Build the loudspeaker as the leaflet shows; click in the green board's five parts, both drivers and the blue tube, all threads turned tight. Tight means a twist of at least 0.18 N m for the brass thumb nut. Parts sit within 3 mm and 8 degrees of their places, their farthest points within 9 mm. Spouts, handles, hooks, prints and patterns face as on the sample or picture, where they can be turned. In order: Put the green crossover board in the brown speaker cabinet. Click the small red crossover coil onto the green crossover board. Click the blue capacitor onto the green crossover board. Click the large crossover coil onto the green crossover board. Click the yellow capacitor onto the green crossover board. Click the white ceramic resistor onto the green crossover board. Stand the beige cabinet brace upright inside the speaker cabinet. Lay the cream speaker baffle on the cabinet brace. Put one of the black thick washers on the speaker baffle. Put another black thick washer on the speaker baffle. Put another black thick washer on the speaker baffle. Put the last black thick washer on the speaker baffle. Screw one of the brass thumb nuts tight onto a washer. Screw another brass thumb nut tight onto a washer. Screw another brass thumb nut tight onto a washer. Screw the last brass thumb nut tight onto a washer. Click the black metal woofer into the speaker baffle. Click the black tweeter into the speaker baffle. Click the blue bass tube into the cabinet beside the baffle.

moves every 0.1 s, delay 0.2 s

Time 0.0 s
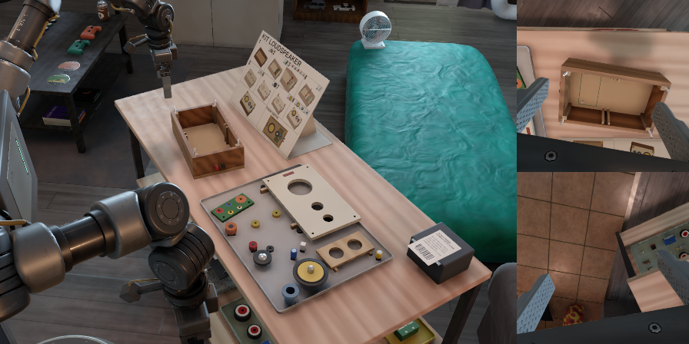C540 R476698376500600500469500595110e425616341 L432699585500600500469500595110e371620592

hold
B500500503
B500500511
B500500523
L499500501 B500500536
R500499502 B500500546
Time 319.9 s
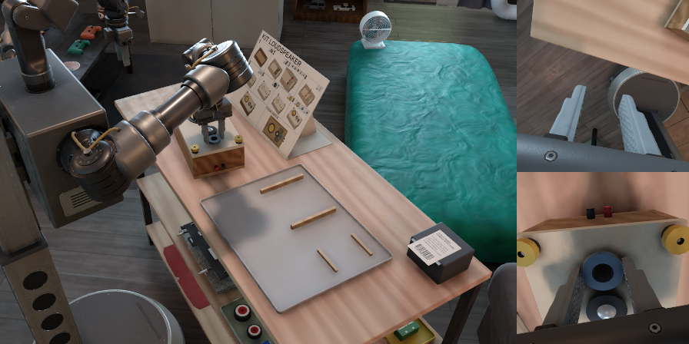C540 R466746585500600500413500450041e482653530 L389712645500600500557500418036e329634651

R500520500
hold
hold
R500513500e500504501
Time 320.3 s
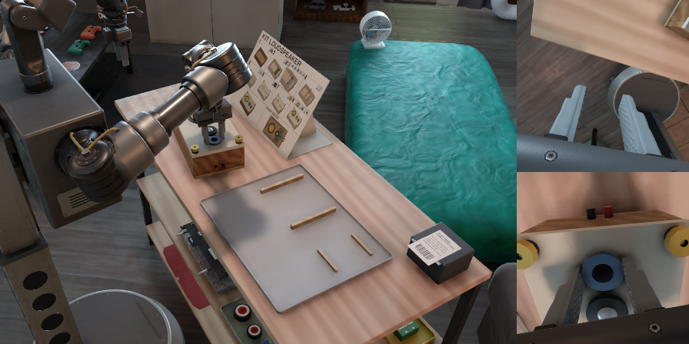C540 R466748585501600501413502451041e482654531 L388711644500600500557500418036e329634651

R500506500
R500501500
R500496500
R500495500
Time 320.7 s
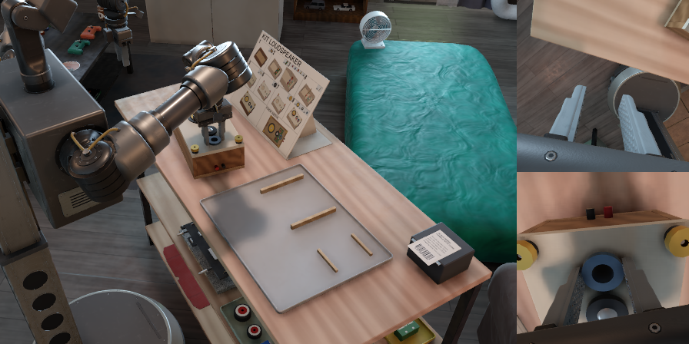C540 R466748585500600500413501451041e482653531 L388712645500600500557500418036e329634651

hold
hold
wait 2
R500495500500500500513
hold
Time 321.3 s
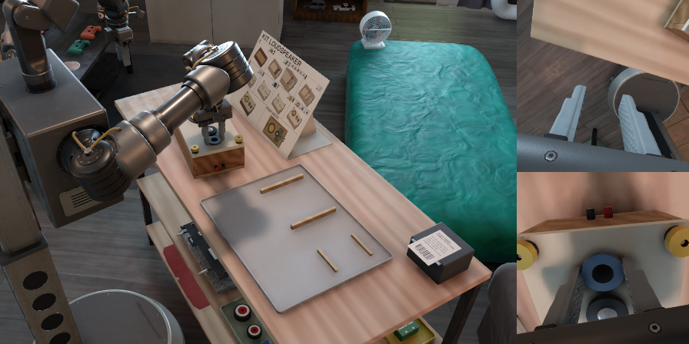C540 R466748585500600500413501451041e482653530 L389712645500600500557500418036e329634651

hold
hold
R500495499499500501536
R500486499
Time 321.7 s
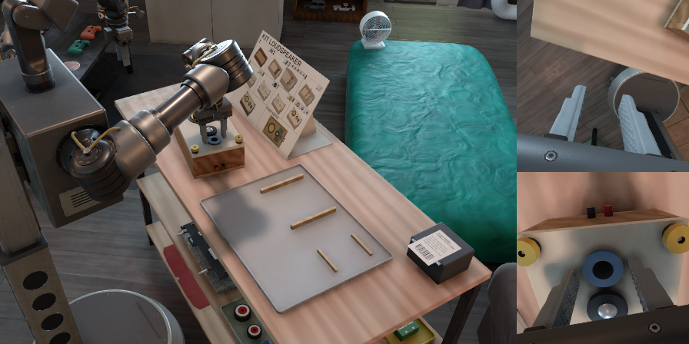C540 R466746585501600501413501451054e482652530 L389712645500600500557500418036e329634651

R496472496500500500500
R487460489
R476454482e497465484
R467454474e497464482
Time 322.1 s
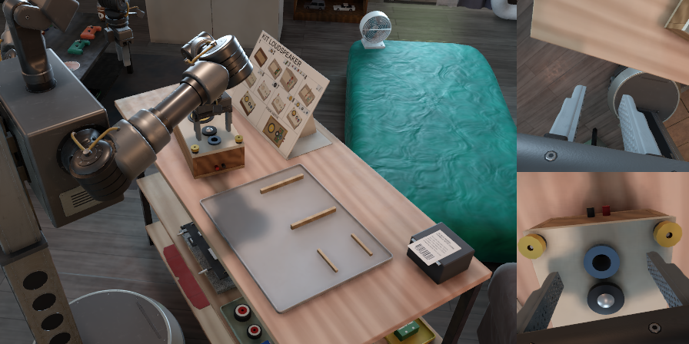C540 R466739584500600500413500451090e482649529 L389712645500600500557500418036e329634651

R463458471e496467482
R463461471e492465483
R468468475e488466485
R476476481e490474488
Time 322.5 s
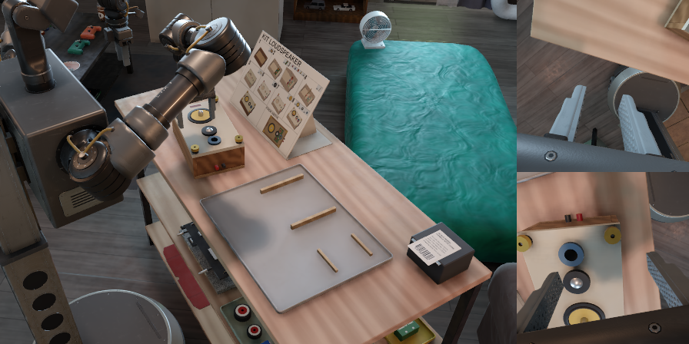C540 R455723576501600501413501451090e481636522 L389712645500600500557500418036e329634651

R485487488e495486493
R494494495
hold
hold
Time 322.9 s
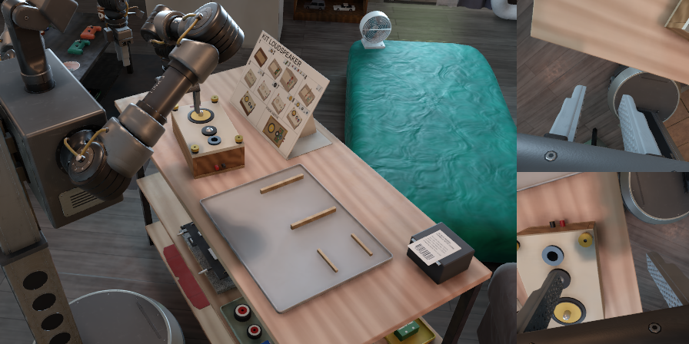C540 R445713568501600501413501451090e478625517 L389712645500600500557500418036e329634651

hold
hold
hold
hold
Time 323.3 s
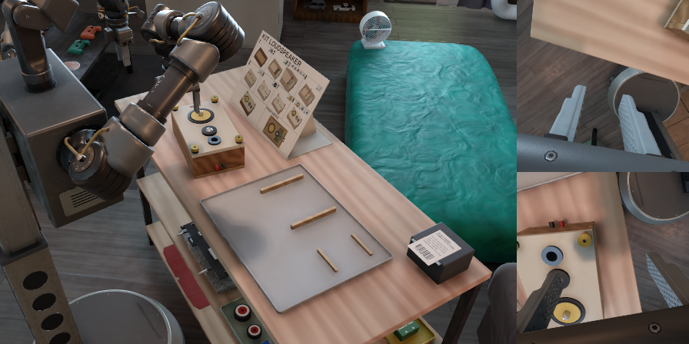C540 R445713568500600500413500451090e477625517 L389712645500600500557500418036e329634651

hold
hold
hold
hold
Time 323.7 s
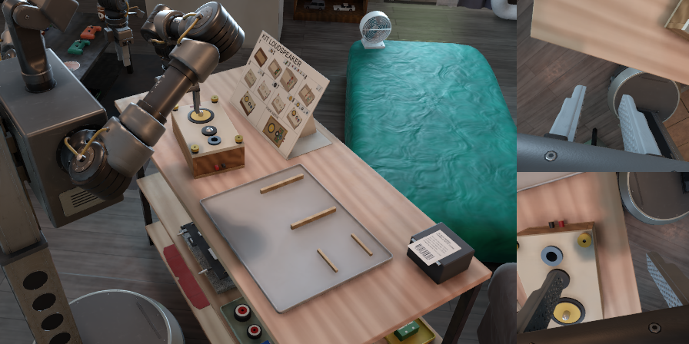C540 R445713568500600500413500451090e477625517 L389712645500600500557500418036e329634651

hold
hold
hold
hold
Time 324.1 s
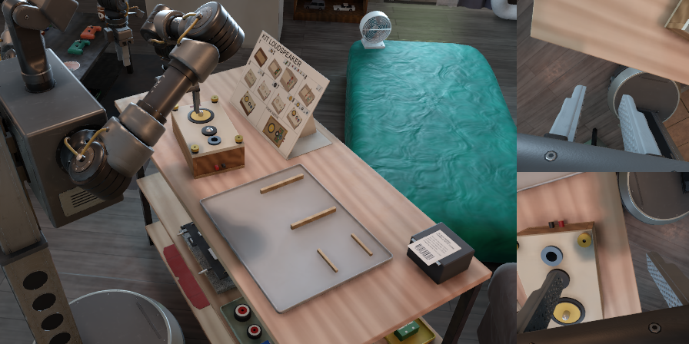C540 R445713568500600500413500451090e477625517 L389712645500600500557500418036e329634651

done
